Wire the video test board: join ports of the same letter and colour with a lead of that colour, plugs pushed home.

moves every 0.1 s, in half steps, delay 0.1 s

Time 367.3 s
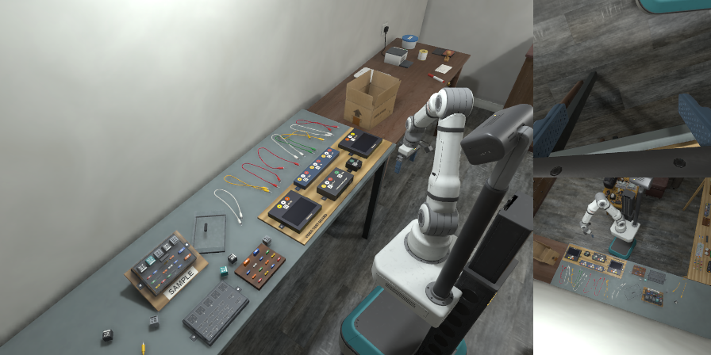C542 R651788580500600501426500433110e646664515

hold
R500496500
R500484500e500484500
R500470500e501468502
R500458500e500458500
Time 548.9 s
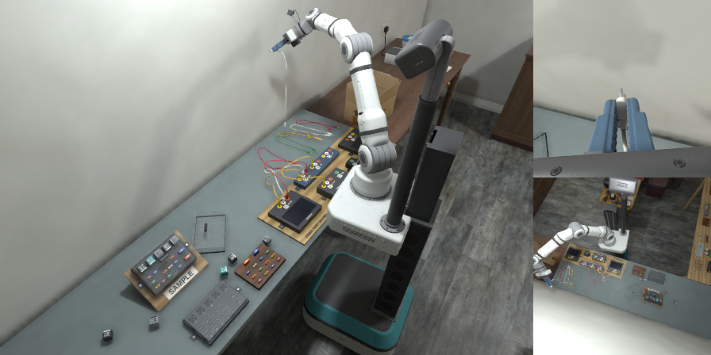C542 R503684674419559505527530591009e578645583

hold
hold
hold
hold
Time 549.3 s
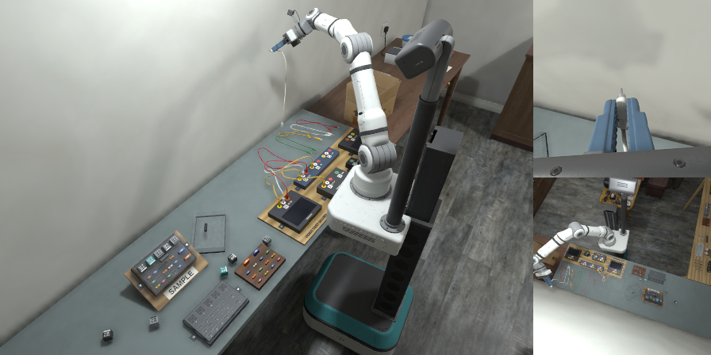C542 R503684674419559505527530591009e578645583

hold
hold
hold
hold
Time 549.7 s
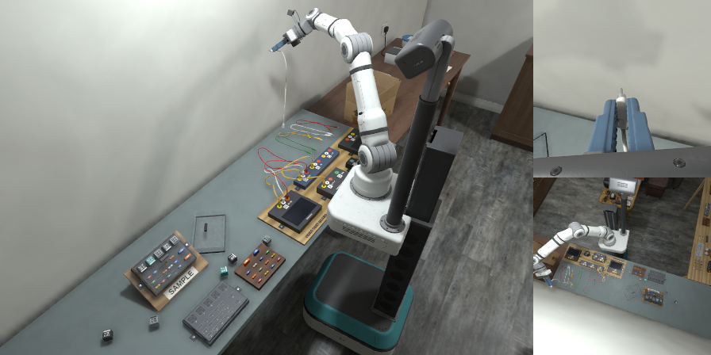C542 R503684674419559505527530591009e578645583

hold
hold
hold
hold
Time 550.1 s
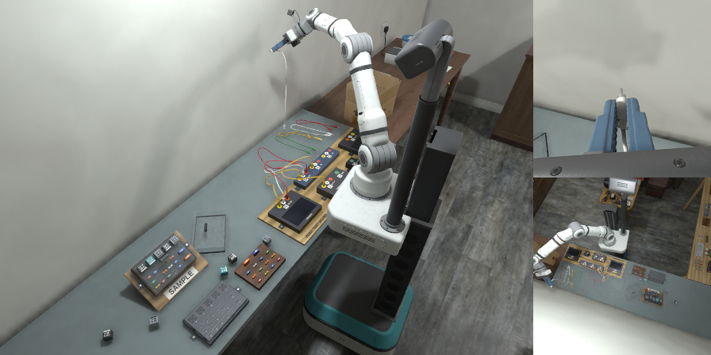C542 R503684674419559505527530591009e578645583

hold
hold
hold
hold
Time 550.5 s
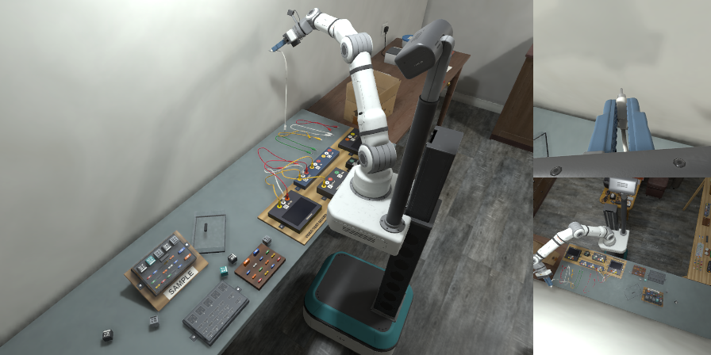C542 R503684674419559505527530591009e578645583

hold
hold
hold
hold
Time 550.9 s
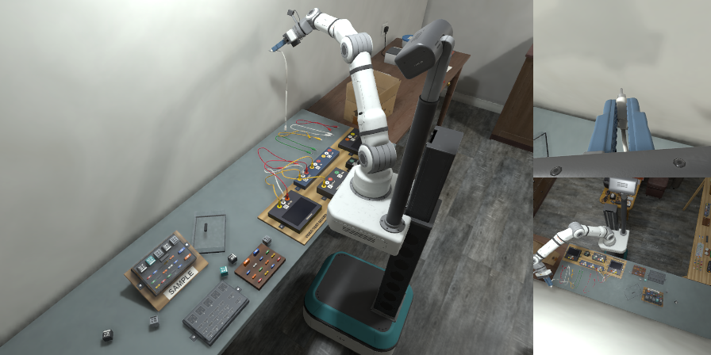C542 R503684674419559505527530591009e578645583

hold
R493496498496502501500
R486494497493506503500
R476494492487512505500
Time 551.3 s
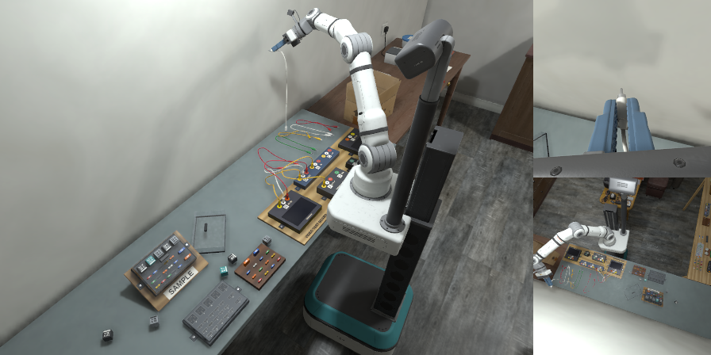C542 R502683674419558505528532590009e577645583

R467496485481514505500
R464506479474516505500
R468518478472518504500
R483528477470520505500
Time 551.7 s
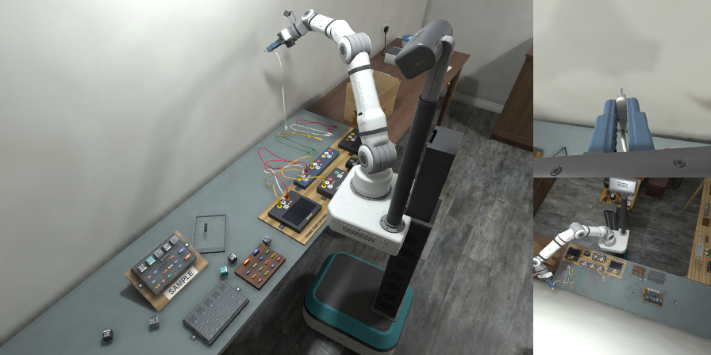C542 R495684670417556505536547580009e575644580

R495536476469520503500
R509544479468520501500
R518548485468520501500
R523552487470520500500
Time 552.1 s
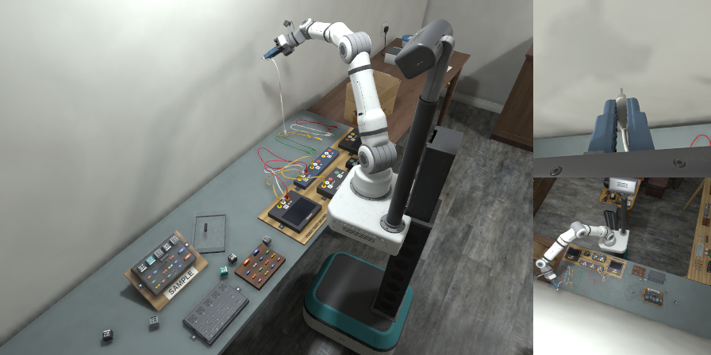C542 R495692666417555504546565561009e576642578

R524552485470520500500
R525552482468520499500
R525552482468520499500
R526550479470520500500
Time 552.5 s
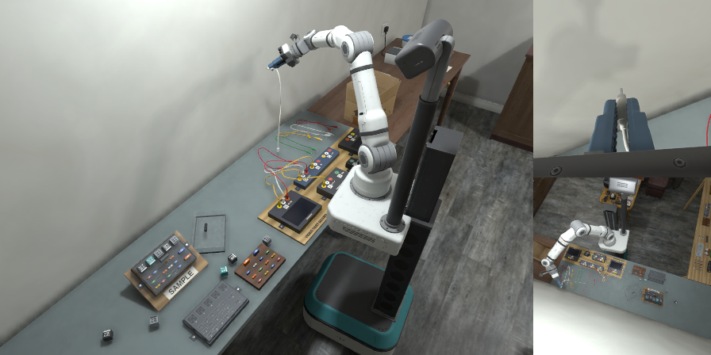C542 R500704663417556504553577536009e578641577

R525548476470522500500
R526546471470522499500
R526546471470520499500
R528546472470520500500
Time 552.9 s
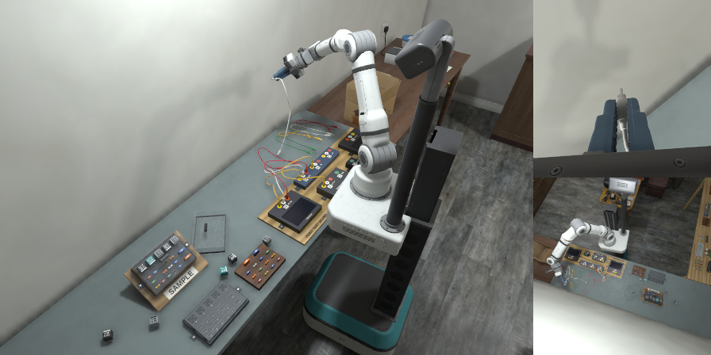C542 R505714657418556505557582509009e580640575

R528544472470522500500
R527540471470522499500
R527538469470522499500
R527538471470522499500
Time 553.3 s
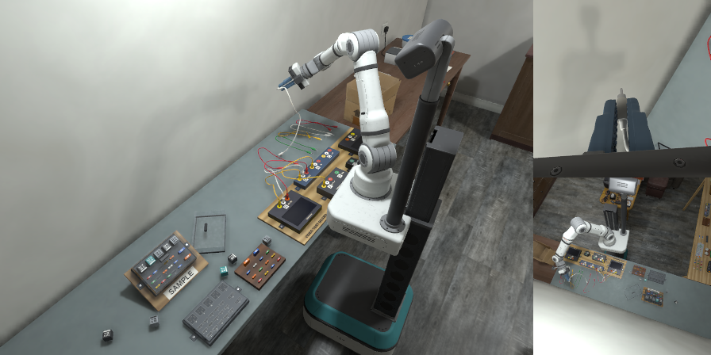C542 R511724651418557506556581482009e581638574

R527538471470522499500
R527536471471522498500
R527536471471522498500
R529536470470524499500
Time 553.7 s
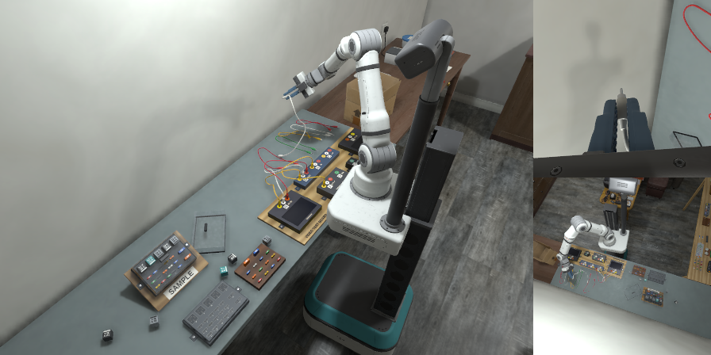C542 R517732645420559506551574455009e583637572

R529538468470524499500
R530540465471522498500
R532542465473522497500
R539546462473524497500
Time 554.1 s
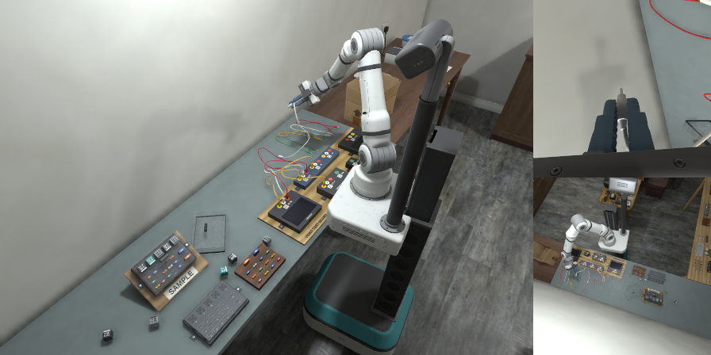C542 R524741638421561507541561432009e585637572

R546550457473524495500
R553554454474524495500
R557556453476524494500
R560556450476526492500
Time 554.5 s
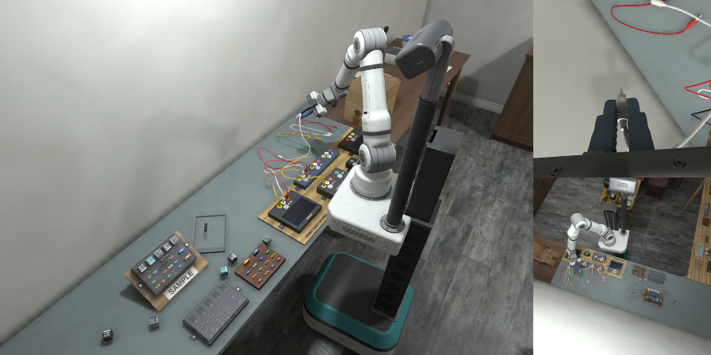C542 R534752628425565509528545415009e588637572

R564556448476526492500
R562558449478524491500
R557558453478524491500
R550562458477524489500
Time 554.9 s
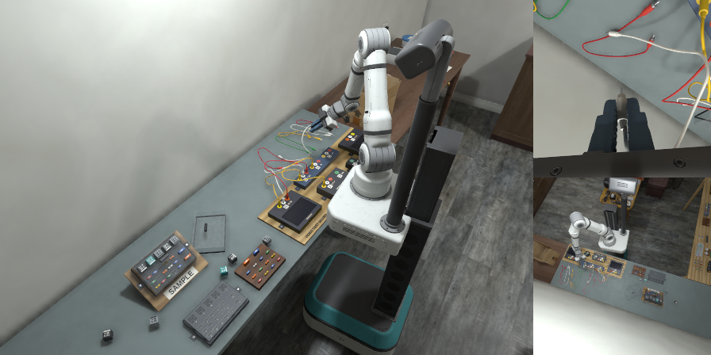C542 R547764617430571511513528405009e592638575

R544566462477522489500
R533572473478518491500
R519574482480512492500
R504572488484508491500
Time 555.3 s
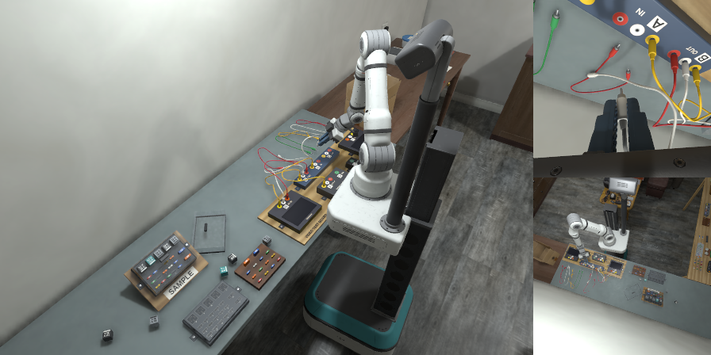C542 R556779610437577509499511401009e593645586

R493566492486504490500
R485554495491500493500
R482540498494498496500
R486524497497498497500
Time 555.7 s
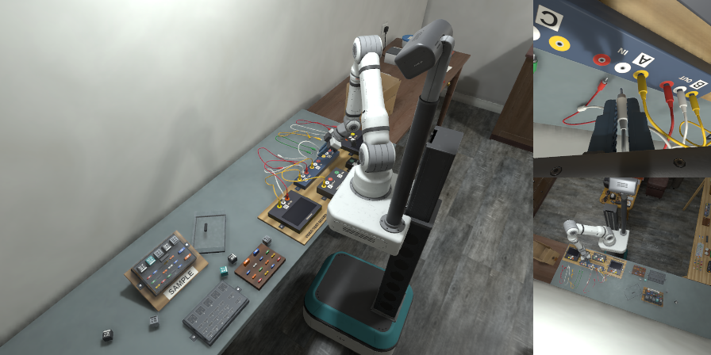C542 R554793609441581503497502400009e589654595

R492512496497498497500
R497504499
R498500501500500500500
hold
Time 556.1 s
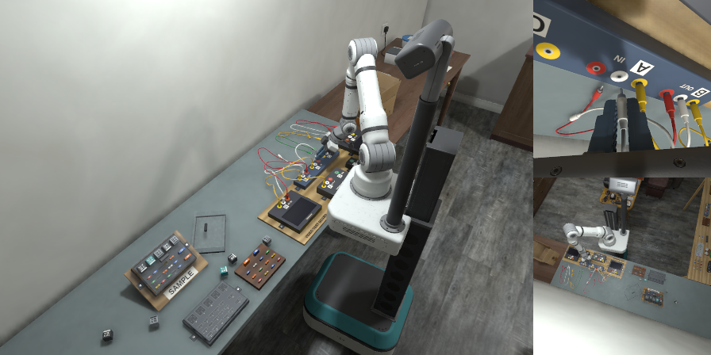C542 R552795608442582501498500400009e587655596

hold
hold
R500504500
R500508500
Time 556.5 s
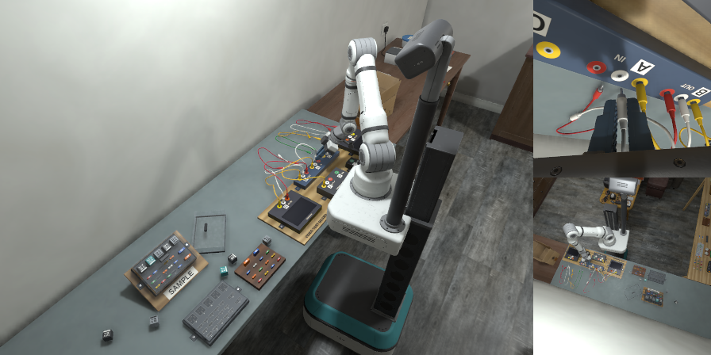C542 R552795608442582501498500400009e587655596

R501510502
R501510502
R498510501
R498510501
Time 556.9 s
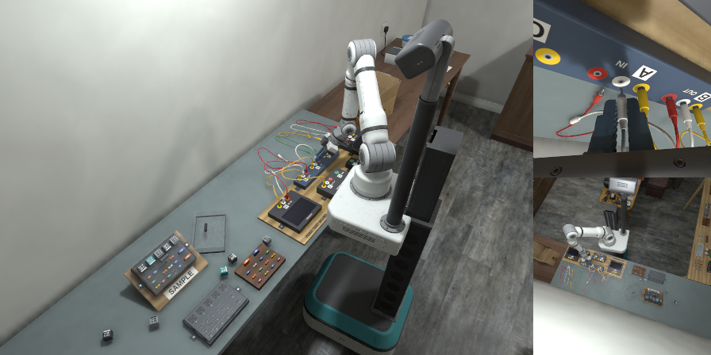C542 R552798609442582501498500400009e587658598

R500510500
R502510499
R500512500
R500512500
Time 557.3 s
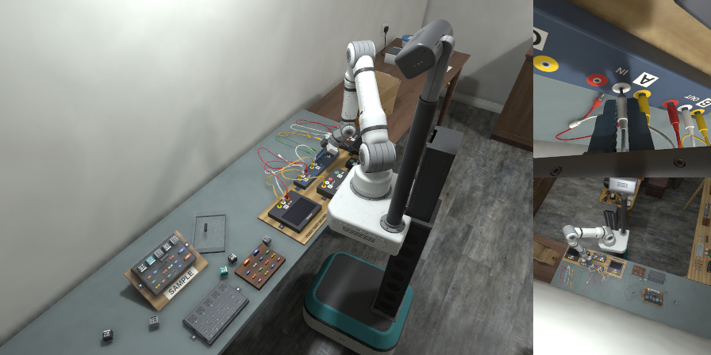C542 R552800609442581501498500400009e587660600

R500514500
R498516501
R498518501
R498522501
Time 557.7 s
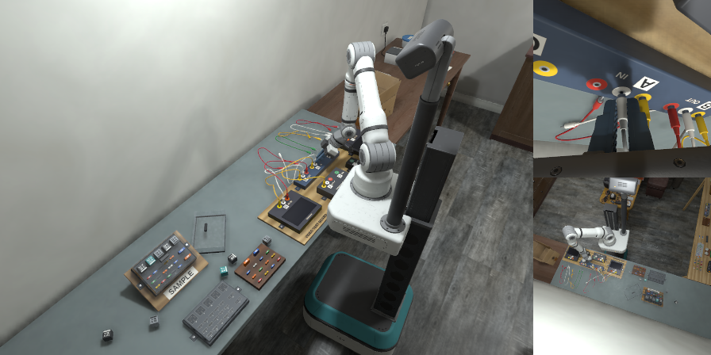C542 R552801609441581501498500400009e587661601

R496526500
R496528500
hold
hold
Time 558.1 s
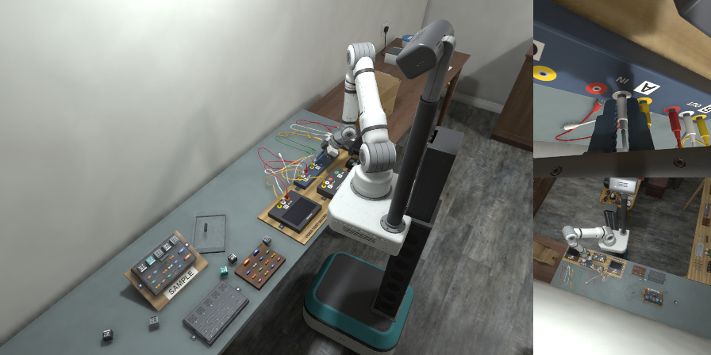C542 R552802609440580502498501400009e587662602

R498512501
R500502500498500494510
R502500499499500496509
hold
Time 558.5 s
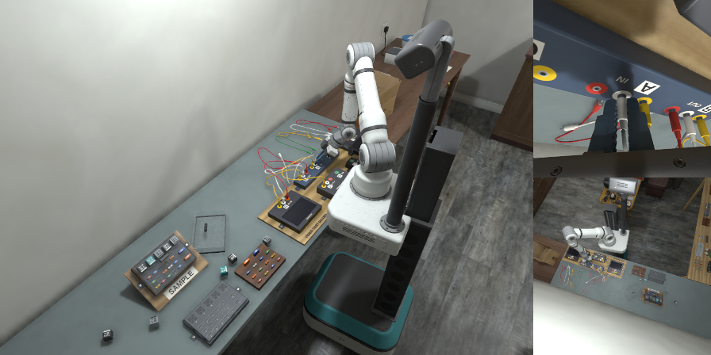C542 R552802609442581501498500400012e587662602

hold
hold
R504492500
R511484500
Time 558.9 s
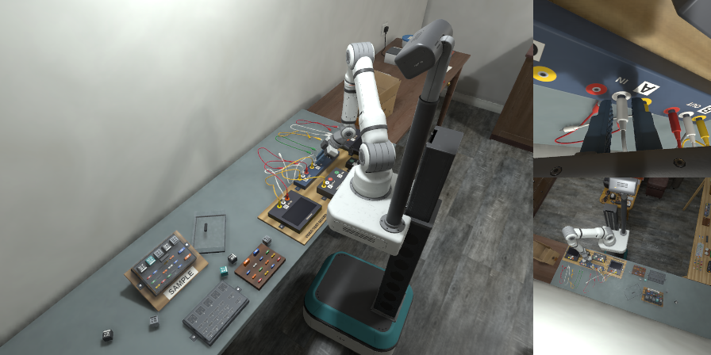C542 R553801609442581501498500400018e587661601

R522470501502500499500
R526456501504498499500
R522450502505494496500
R514450503510488492500
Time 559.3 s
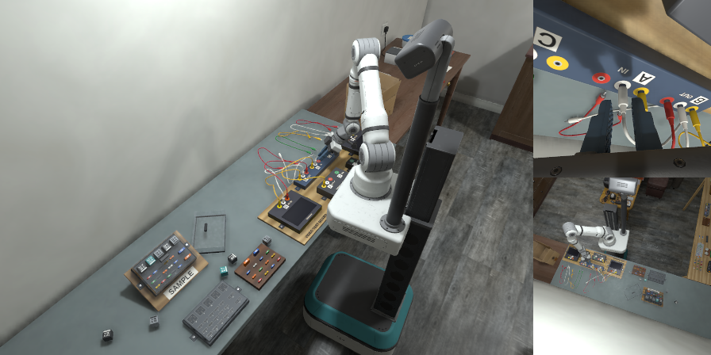C542 R557793609443582502500502400018e591653594

R501454508515482488500
R491456510519478487509
R486458509522476485500
R485458510522476485500
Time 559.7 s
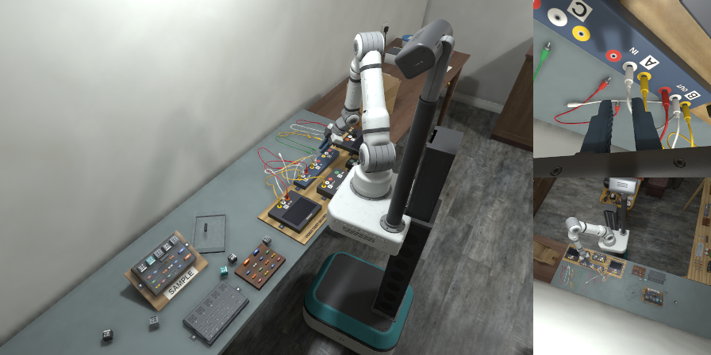C542 R556783611451587505516515402018e588643582

R485458512522478485500
R483458513524478485500
R483456513524478485500
R483454513525478486500
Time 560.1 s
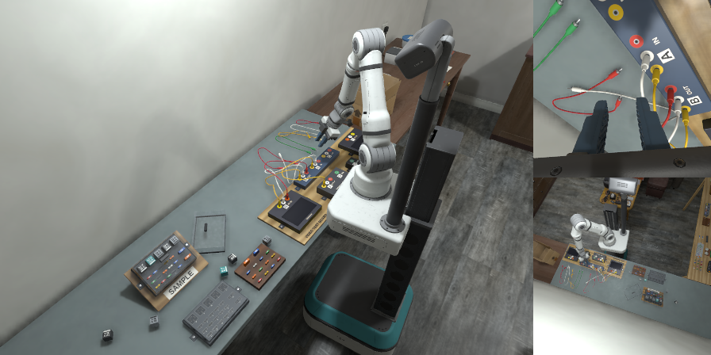C542 R553774613460591513535528411027e585635569

R483454513525480486500
R483454511525480486500
R481454511527480486500
R480456514527480486500
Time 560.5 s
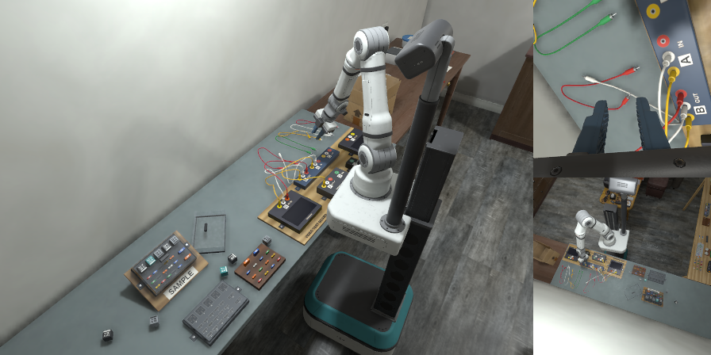C542 R549764616467591525551540424027e584630557

R475464518525480486500
R467474521522478485500
R459486526522478485500
R455492528520478486500
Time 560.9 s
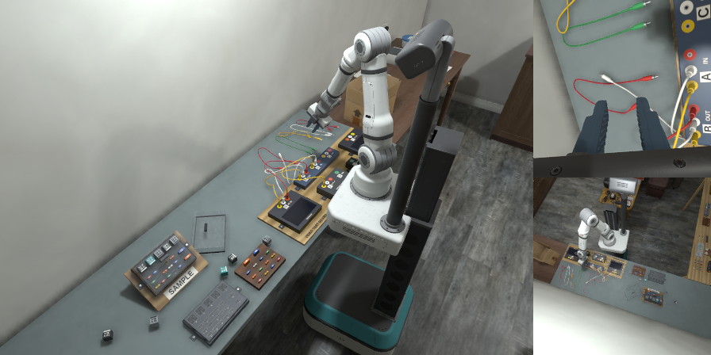C542 R542758620472589536567546441027e582629552

R465496521515484488500
R480496514510490492500
R488498507507494495500
R488498507505496496500
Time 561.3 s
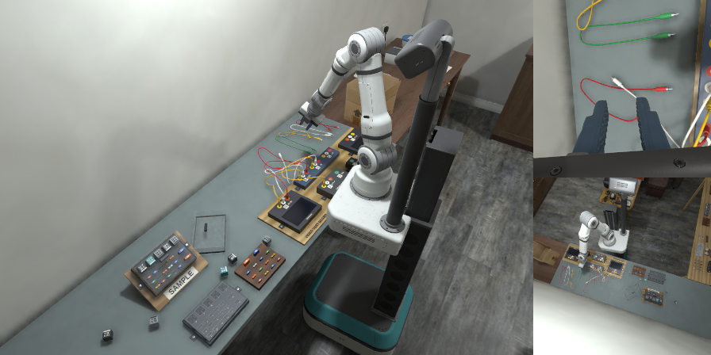C542 R537757623474587541575545452027e579630554

R485498510505494496500
R485498510507494497500
R486500507507494497500
R475500514511490494500
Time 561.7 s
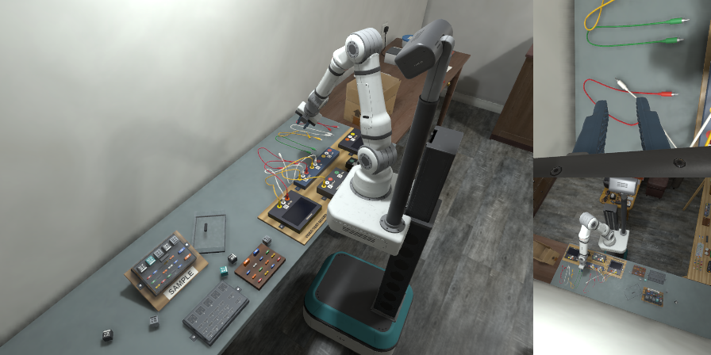C542 R533757625475586544578544457027e577631555

R460500524517484489500
R453508528522480485500
R454522526522478483500
R462538523520480480500
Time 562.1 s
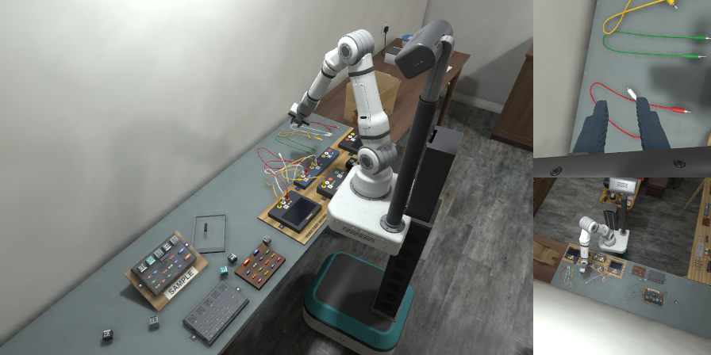C542 R524760631477582553588541474027e569634559

R470552518518480478500
R475562514517480477500
R477568513517480477500
R477570513518478478500
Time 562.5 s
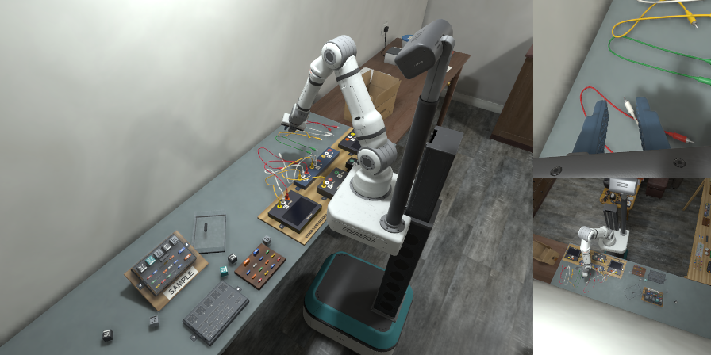C542 R518772634483578560596527492027e556644568

R476572511518478480500
R479568512517480483500
R478566510517480483500
R480562510516482486500
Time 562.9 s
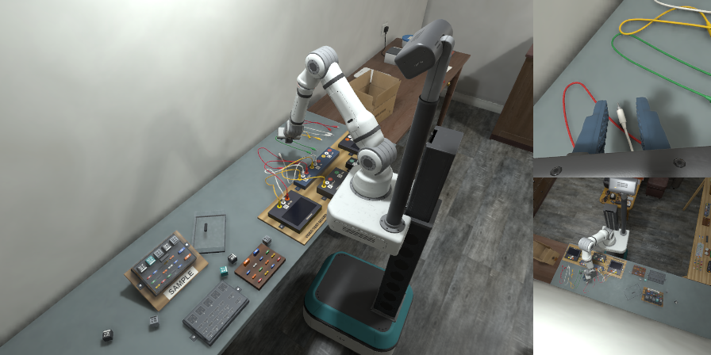C542 R513788637484572567599512510027e543657576

R482560509515482488500
R483554511514484491500
R484550508512484493500
R487538505511488494500
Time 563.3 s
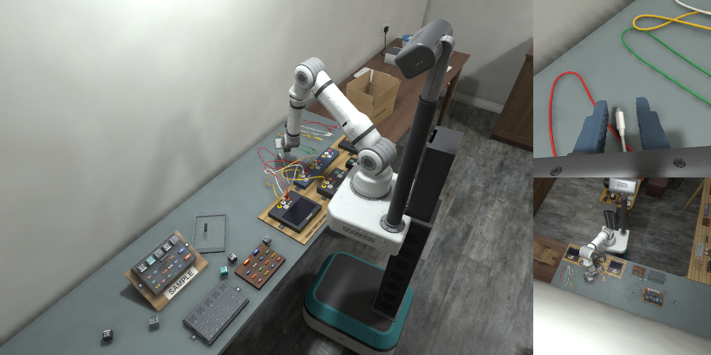C542 R509800639481566572597503523027e535671582

R493526503507492495500
R497512503504496499500
hold
R500500500
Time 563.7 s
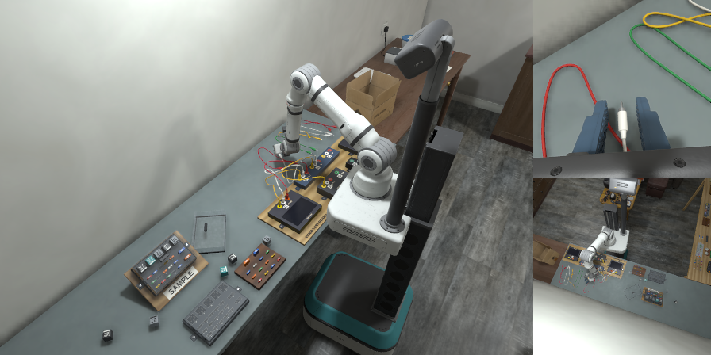C542 R508803640479564574596500527027e533675584

hold
R500500500500500500493
R501506502
R501516502
R499526503
R498534505499498498500
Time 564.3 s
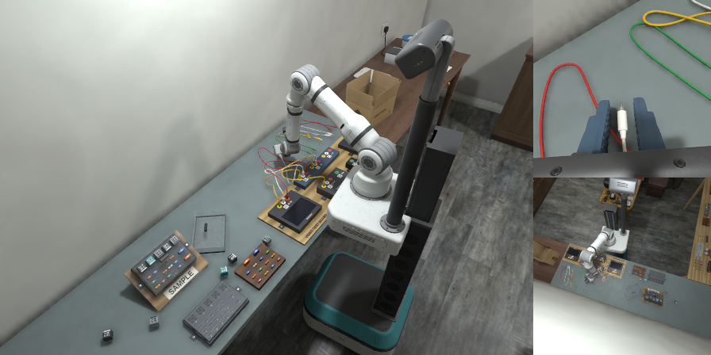C542 R508806640479564574596500527020e532678585

R500534504
R501528502
R500520500
R500516500
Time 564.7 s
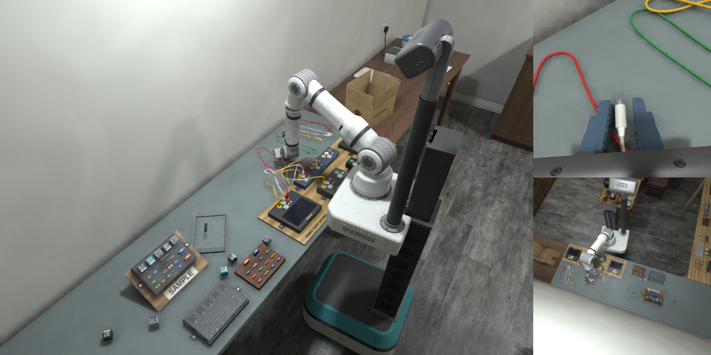C542 R508812641479564574596500528020e531683587

R500510500
hold
hold
R500508500497500499480
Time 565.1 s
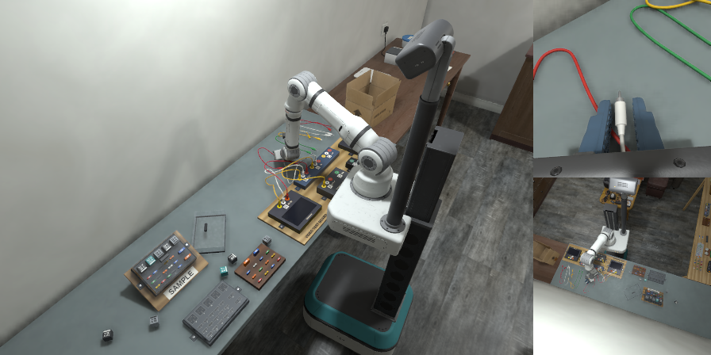C542 R508813641478564574596500528020e530684587

hold
hold
hold
hold
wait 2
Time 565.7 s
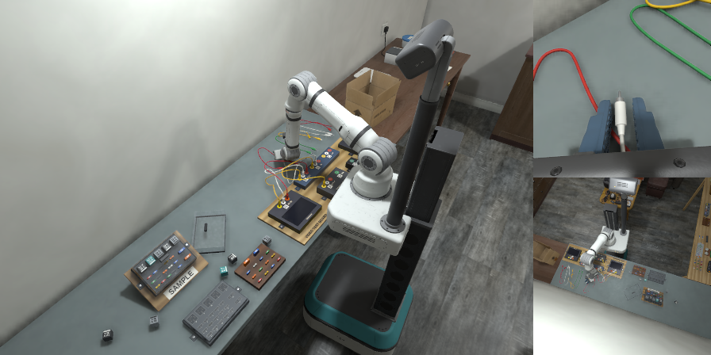C542 R508814641478564574596501528013e530685588

hold
hold
hold
R500494500
R500482500496500501500
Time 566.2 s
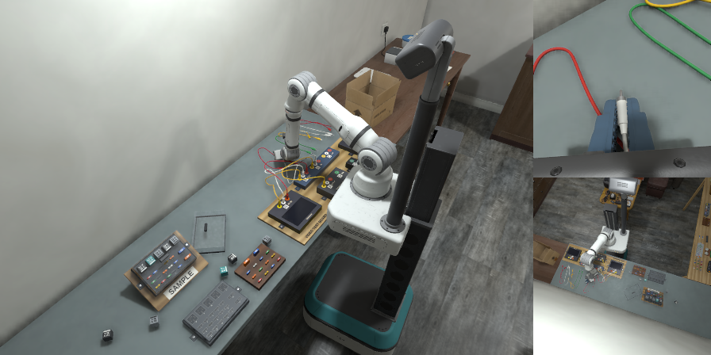C542 R508814641479564574596500528009e530684587

R501456502493504503500
R506434504484506504500
R508416505477506507500
R511408507472508510500
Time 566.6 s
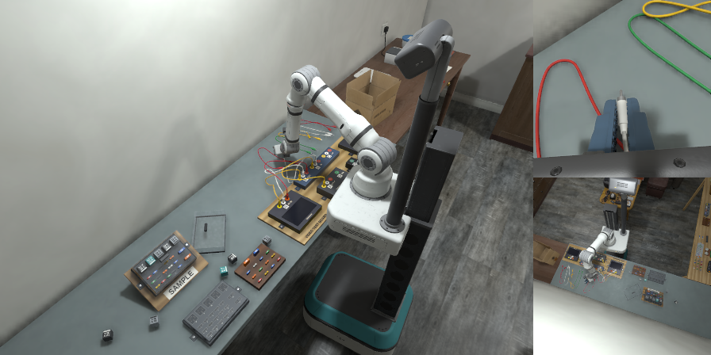C542 R508803641479570568597505525009e538669584

R511406507468508512500
R511404507468508512500
R512402508469506514500
R512404508470504516500
